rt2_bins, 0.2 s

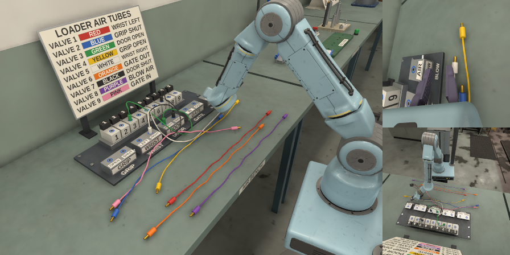R 555 -201 892, 30 -76 -57, -93 -8 -37, 26. Base. Camera 160 735 1472, 42 -71 -57, -87 -49 -3

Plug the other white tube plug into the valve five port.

0 124 131 133 125 151 139 161 128 128 128
